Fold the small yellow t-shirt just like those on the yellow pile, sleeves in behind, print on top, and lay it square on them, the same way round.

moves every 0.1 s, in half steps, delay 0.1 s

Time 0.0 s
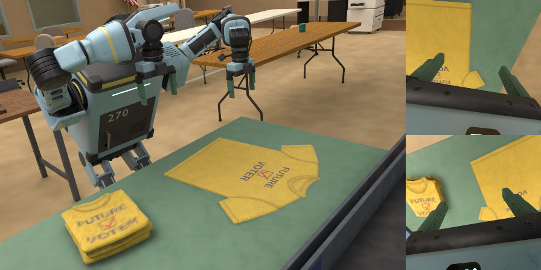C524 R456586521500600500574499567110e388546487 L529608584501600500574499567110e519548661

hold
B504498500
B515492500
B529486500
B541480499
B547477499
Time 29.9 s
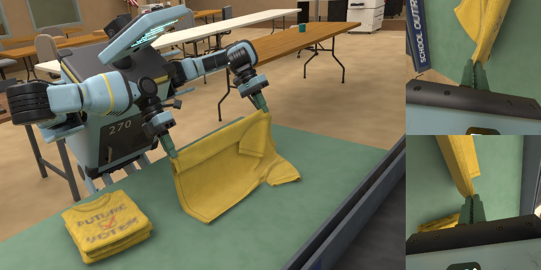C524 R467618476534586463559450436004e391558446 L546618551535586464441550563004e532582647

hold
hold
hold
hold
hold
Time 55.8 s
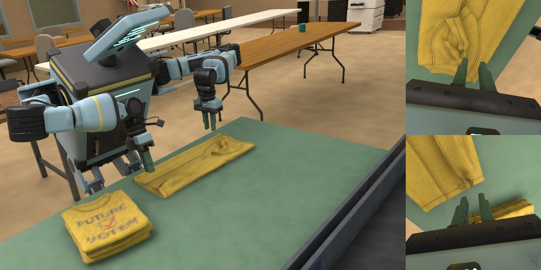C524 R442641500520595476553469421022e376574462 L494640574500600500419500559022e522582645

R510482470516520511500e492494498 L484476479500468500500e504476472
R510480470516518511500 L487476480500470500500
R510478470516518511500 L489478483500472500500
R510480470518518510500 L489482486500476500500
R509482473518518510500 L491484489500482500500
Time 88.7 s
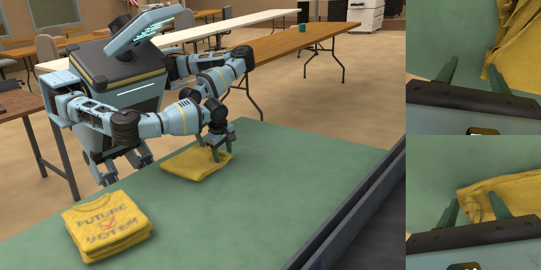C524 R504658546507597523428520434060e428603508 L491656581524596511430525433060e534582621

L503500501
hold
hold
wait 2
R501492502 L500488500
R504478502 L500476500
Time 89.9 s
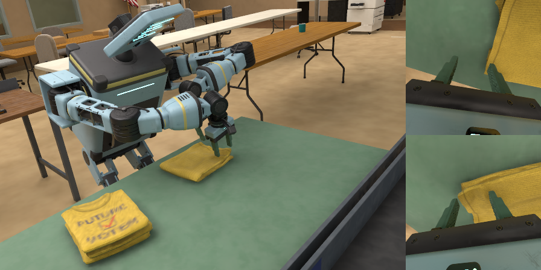C524 R505652547507597523428521434060e429599508 L491649581524596511430525433060e535578624

R481460481e485478476 L483468485e489472474
R475462475 L478470481
R477464474 L476474477
R475482475499500503500 L473484477500500500500
R477484474498500504500 L473486472498500501500
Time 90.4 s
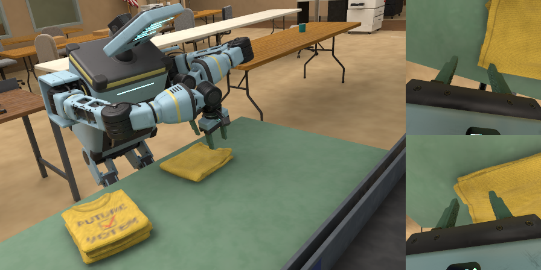C524 R500641542507597523428521434060e424594501 L486640577524596511430525434060e532572617

R476490473498500504500 L470494471498500504500
R476494473498500504500 L466498469496500505500
R474498469496500505500 L462498465493500504500
R471498469496500505500 L457496461494500506500
R469498465496500505500 L455496458494500506500e477494456
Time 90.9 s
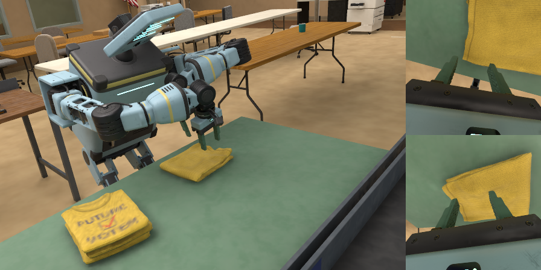C524 R493638534504598520427517434060e419592496 L477638568521597508429521433060e528571607

R467498462496500505500 L453498459494500506500
R467496462496498505500 L452498457494500506500
R467496462496498505500 L450496454494502506500
R466496460494500506500 L450496454494502506500
R466496460494500506500 L450496454494500506500
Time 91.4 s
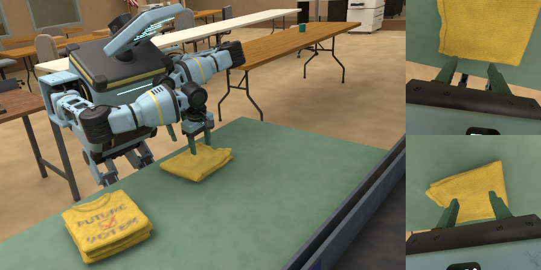C524 R484637524500599517427511433060e412591489 L464637556516599503428514432060e520571594

R468496461496500505500 L451496455493500507500
R468496461496500505500 L452498457493500507500
R468498464495500503500 L455498458494500506500e467496466
R470498467495500503500 L457496461494500506500e466494469
R474496469496500505500 L461496463494500506500e471502473
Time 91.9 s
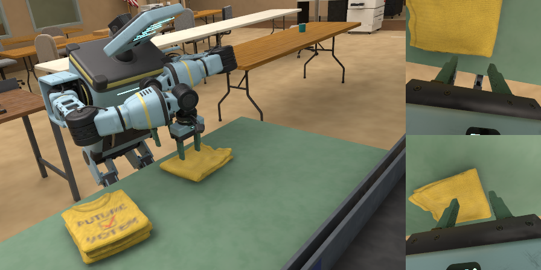C524 R474636513495599512427505432060e404590484 L450636544510599498427506432060e511572583

R477496472496498505500 L464496466
R479498473 L468498471495502503500
R481498477498500504500 L472498475
R488498489 L484500486498500504500
L495500496
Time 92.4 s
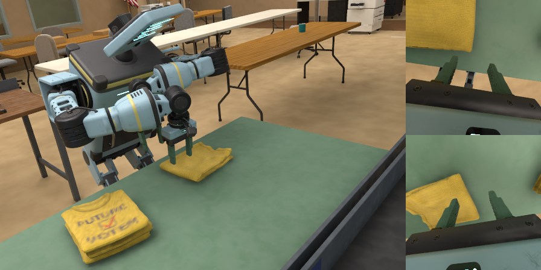C524 R468635506492599509427500432060e398589481 L440635535507600494427501432060e503573576

hold
R500500500
R500502500502500499493 L500502500501500497493
R506512506502498496500 L506512501502496496500
R513522513504494495493 L513522501504494495493
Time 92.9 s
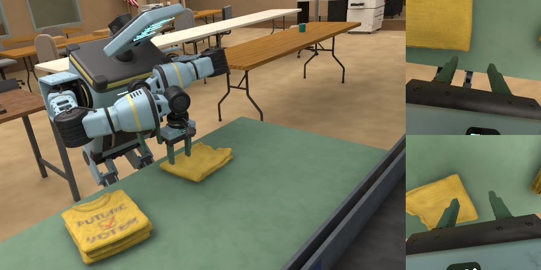C524 R467635506492599509427500432053e398589481 L440635535506600494427500432053e503573576

R517528515504492495500 L515528502504494495500
R516528514505492497494 L515526502504492495494
R514526515507492496500 L515526502504492495500
R514526515506494494500 L514526503506494494500
R516528514506494494500 L514528503506494494500
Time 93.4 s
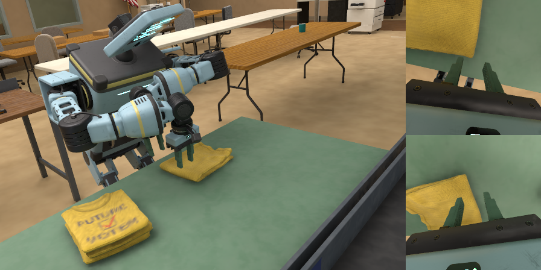C524 R471642509495599513432506427040e400593482 L444642535511599498432506427040e503576575

R516528514506492494500 L514528503504492495500
R514526515506492494500 L514526503503492493500
R510522512504494495500 L513522501503494493500
R507522507 L507520500
R505522504 L504520500502498499500
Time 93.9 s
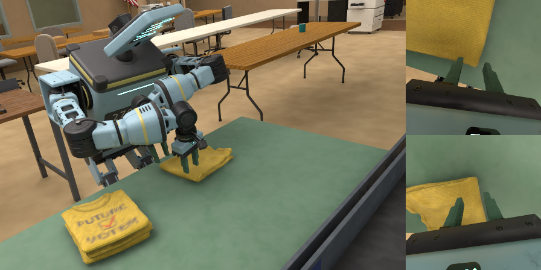C524 R475649513499598518437513423040e401598483 L447649536516599503437513423040e502579574

R504520502 L503522501
R500520500 L500522500
R498522501 L500522500
R500524500 L500522500
R500522500 L500522500
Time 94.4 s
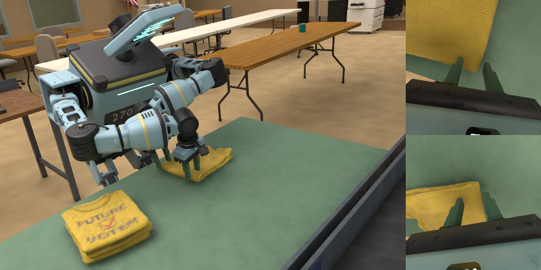C524 R476655514499598518437514423040e402602484 L448655536517598504438514423040e502582573

R500520500 L500520500
R500520500 L500518500
R500518500 L500518500
R500510500
L500504500
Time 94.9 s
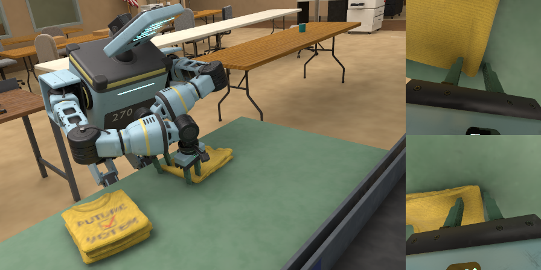C524 R476661514499598518437514423041e402604484 L448661536517598504438514423040e501585573

hold
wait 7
R499506498501500502497 L500504500500502500497
hold
R499504498498500501497 L500504500500500500497
hold
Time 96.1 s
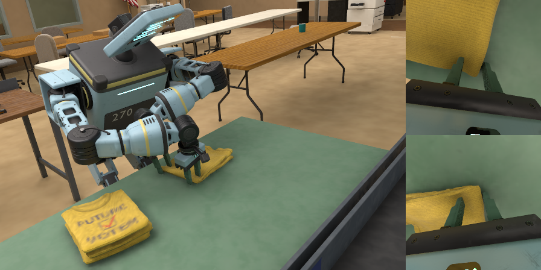C524 R476661514500598519437515423038e402605484 L448661536517598504437514423038e501585573

R499506498498500501497 L499504498501500502497
hold
R498506497499500503497 L500504500498500501497
hold
R499506498500500500497 L499504498500500500497
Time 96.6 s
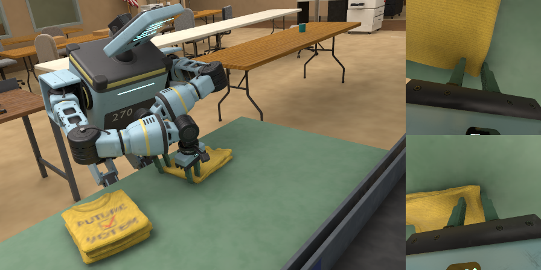C524 R476661514500598519438514423031e402605484 L448661536517598504437514423030e501585573

hold
R498506497498500501497 L499504498498500501497
hold
R498506497499500503497 L500504500499500503497
hold
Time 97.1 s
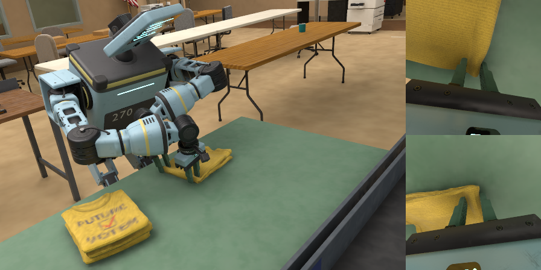C524 R476661514500598519438515423027e401605484 L448661536517598504437514423026e501585573

R499506498498500501497 L499504498500500500497
hold
R498506497498500501497 L500506500500500500497
hold
R499508498499500503497 L500504500500500500497
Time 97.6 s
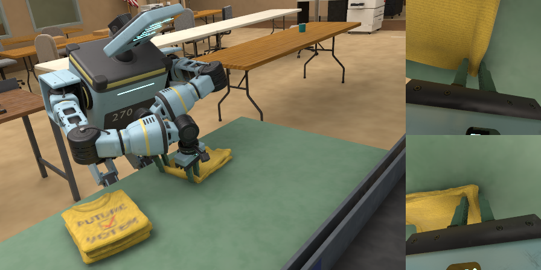C524 R476660514500598519438515423022e402604484 L448661536517598504437514423020e501585573

hold
R498506497500500500497 L502506499499500503497
hold
R499508498499500503497 L500506500500500500497
hold
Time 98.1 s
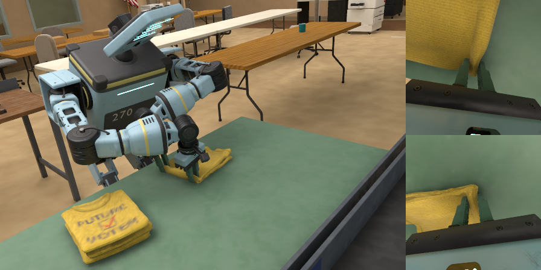C524 R476660514500598519438515423019e401605484 L448661536517599504437514423018e502585573

R499506498498500501497
hold
R496508498498500501497
hold
hold
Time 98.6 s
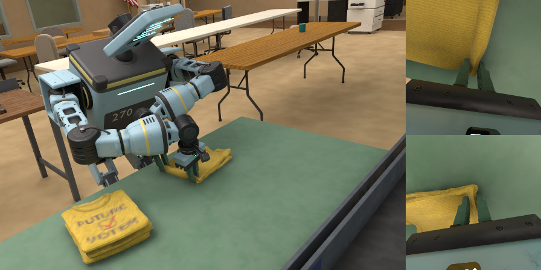C524 R476660514500598518438514423015e402604484 L448661536517598504437514423017e501585573

R499508498
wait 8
R499508498501500502494 L502506499500500500493
hold
L500506500500500500495
R497506499498500501496 L500506500
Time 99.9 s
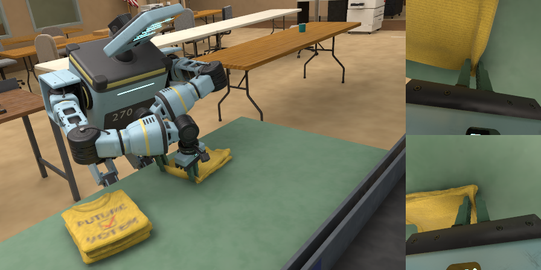C524 R476660514500598519438515423012e402605484 L448660536517598504437514423012e501585573

R498496501 L501496502499500503497
R502486503499500503497 L502486503
R505478504 L505478504500500500500
R504472507 L506472506
R505470508 L507470507500500500497
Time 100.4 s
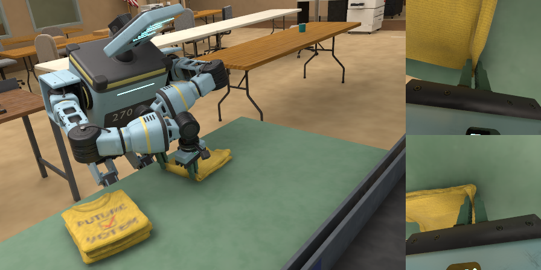C524 R476658514499598518438514423007e402603485 L449658537517599504437514423008e502583574

R507470507500500500497e508476502 L505470508
R508468509 L507468512
R510466512498500501500 L510468512498500501500
R511466514 L511466514
R512466516498500501500 L512466516
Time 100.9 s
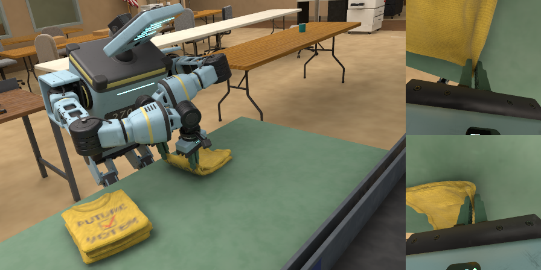C524 R478649517499598518438513423007e405597485 L451649539516599503437513423007e506578577

R512464516e509490506 L512464516499500503500e517472520
R513462518498500501500e519478512 L514462515
R515462517498500504500 L513462518498500501500
R515460517497500502500 L513460518498500501500
R513460518 L515460517498500501500
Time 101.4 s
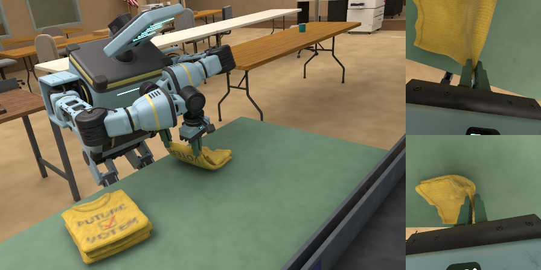C524 R481640521498599516438511423007e411591489 L454640543515599502437511423007e510571583

R515456517498502501500 L515458517498500501500
R513456513498502504500 L514456515497500502500
R512454511 L513454513
R513452509497502502500 L514452510499502503500
R511454507 L511454510499502503500
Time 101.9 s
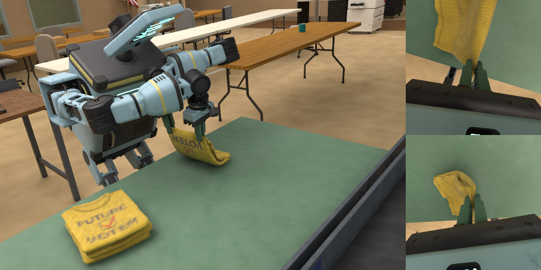C524 R486626525495599514437508423007e416584493 L458626548513599499437508423007e515565590

R506472506 L506472506
R501492502
hold
hold
hold
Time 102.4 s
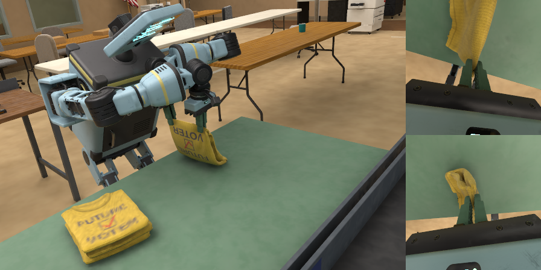C524 R487620527495599513436507423007e418580496 L460620549512599498436507424007e517563593

hold
R506478501498502501500 L505478504498502501500
R510456505497502502500 L511456507497502502500
R511446507497504502500e512456523 L515448509497504502500e503488517
R508450502497508502500e506450520 L515448509498506501500e507476526
R504452495498512501500e501460513 L514452508499512503500
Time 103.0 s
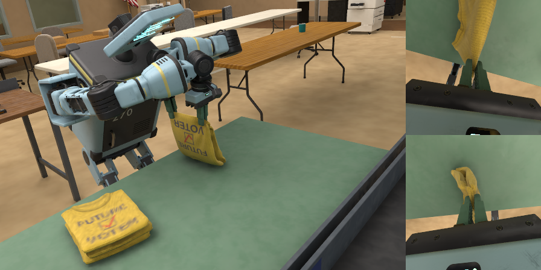C524 R489612527494599511435505424007e420575499 L462612551511599496434505425007e518560597

R502454492500516500500e502468511 L515456505499516503500
R499458487500520500500e493466504 L517460504500520500500
R494466483500524500500e487464499 L517464504500524500500
R488472481500528500500e480472491 L515470502500528500500
R484480482500532500500e476482484 L514478503502530499500
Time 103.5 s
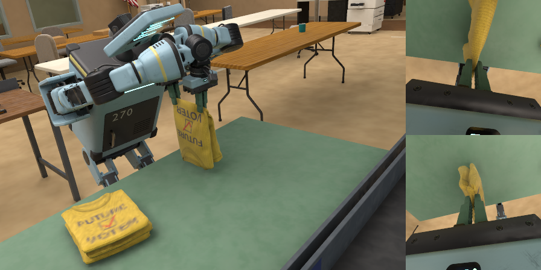C524 R489600525495599512423504436007e419564501 L466600552509599494423503437007e520556603

R479484482500534500500 L514486503500534500500
R477490482500534500500 L514490503500536500500
R475494483500536500500 L514494503500536500500
R473494486500536500500 L513494501501536502500
R471494488501536502500 L514494500501536502500e507502515
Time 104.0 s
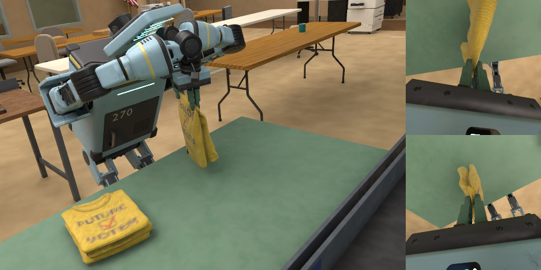C524 R483596520499599512407504464007e411561495 L470596553507599491407503464007e523559607

R472494489501536502500 L516494499500536500500e505488523
R473494491500536500500 L513494499500534500500e505496516
R471494492500534500500 L512496497500534500500e505504508
R471496495500534500500 L512498497500534500500e508514505
R470496498500534500500 L511498495500534500500e507514503
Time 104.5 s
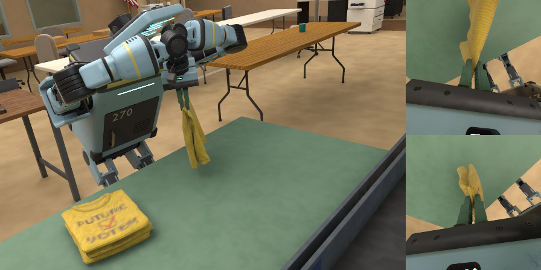C524 R475595517503599512400504497006e402559489 L474595553504599490400503497007e525559611

R469498500500532500500 L510498496500532500500
R471498502500530500500 L508498497500532500500
R469498503500530500500 L507498496500532500500
R470498505500530500500 L506498494500530500500
R473500505501530502500 L505500492500528500500
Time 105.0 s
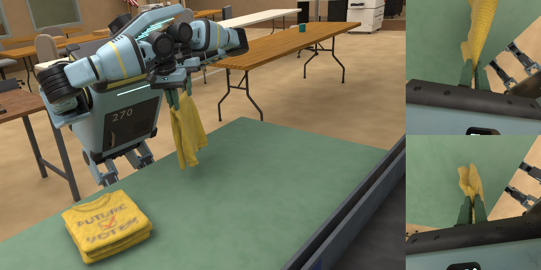C524 R467594517507599510404504528006e393556486 L477594551500599489404504529007e527563611

R473500505501528502500 L505500492502528499500
R474498507500528500500 L505500492502528499500e501498502
R475498506500526500500 L505500492501526502500e498484508
R476500508500526500500 L505498492501524502500e499490506
R479500508500524500500 L504498491500524500500
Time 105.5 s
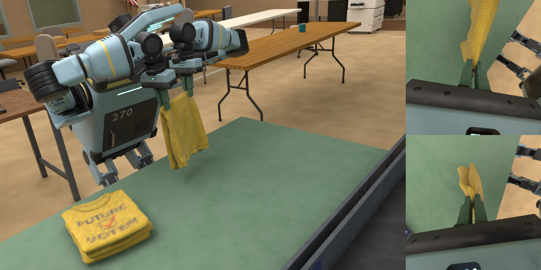C524 R459594519509599508415504552006e385554484 L478594549497599490415503553007e527563611

R481500507500522500500 L502500492500524500500
R481498507500522500500 L502500492500522500500
R482498509500522500500 L502500492500520500500
R484500508500520500500 L500498493500520500500
R485500507501518502500e483478506 L500500493500520500500
